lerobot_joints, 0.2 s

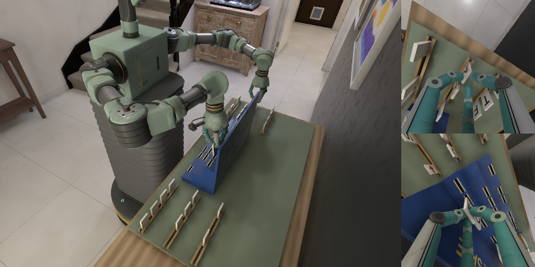R joints 97 34 -89 109 -126 111 100, 492 -131 215, 14 0 -99, -49 87 -7, 2, tips 0 -9 145, 11 6 146, -6 2 145. L joints 73 65 -78 91 -130 101 54, 493 445 88, 5 0 -100, 50 87 2, 20, tips 0 18 147, 16 -9 147, -16 -9 147. Torso joints 368. Base. Camera 704 -700 804, -33 67 -67, 88 48 4
{"right_j1.pos": 97.4, "right_j2.pos": 33.6, "right_j3.pos": -88.9, "right_j4.pos": 109.3, "right_j5.pos": -126.1, "right_j6.pos": 110.7, "right_j7.pos": 100.4, "right_grip.pos": 2, "right_thumb_x.pos": 0.0, "right_thumb_y.pos": -8.7, "right_thumb_z.pos": 144.6, "right_index_x.pos": 11.0, "right_index_y.pos": 6.1, "right_index_z.pos": 146.0, "right_middle_x.pos": -6.0, "right_middle_y.pos": 1.5, "right_middle_z.pos": 144.9, "left_j1.pos": 72.9, "left_j2.pos": 65.2, "left_j3.pos": -77.6, "left_j4.pos": 91.3, "left_j5.pos": -129.9, "left_j6.pos": 101.5, "left_j7.pos": 54.2, "left_grip.pos": 14, "left_thumb_x.pos": 0.0, "left_thumb_y.pos": 17.9, "left_thumb_z.pos": 146.7, "left_index_x.pos": 15.9, "left_index_y.pos": -9.3, "left_index_z.pos": 146.8, "left_middle_x.pos": -15.6, "left_middle_y.pos": -9.0, "left_middle_z.pos": 146.6, "t1.pos": 367.7, "forward.pos": 0.0, "left.pos": 0.0, "turn_left.pos": 0.0}

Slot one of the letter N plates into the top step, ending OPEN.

{"right_j1.pos": 97.3, "right_j2.pos": 33.9, "right_j3.pos": -89.0, "right_j4.pos": 109.4, "right_j5.pos": -126.2, "right_j6.pos": 110.5, "right_j7.pos": 100.3, "right_grip.pos": 0, "right_thumb_x.pos": 0.0, "right_thumb_y.pos": 0.5, "right_thumb_z.pos": 139.9, "right_index_x.pos": -4.9, "right_index_y.pos": -3.3, "right_index_z.pos": 136.0, "right_middle_x.pos": 7.0, "right_middle_y.pos": -3.5, "right_middle_z.pos": 136.9, "left_j1.pos": 73.0, "left_j2.pos": 65.1, "left_j3.pos": -77.6, "left_j4.pos": 91.5, "left_j5.pos": -130.0, "left_j6.pos": 101.6, "left_j7.pos": 54.5, "left_grip.pos": 14, "left_thumb_x.pos": 0.0, "left_thumb_y.pos": 18.3, "left_thumb_z.pos": 146.7, "left_index_x.pos": 15.8, "left_index_y.pos": -9.2, "left_index_z.pos": 147.1, "left_middle_x.pos": -16.1, "left_middle_y.pos": -9.4, "left_middle_z.pos": 146.1, "t1.pos": 367.7, "forward.pos": 0.1, "left.pos": -0.1, "turn_left.pos": 0.0}
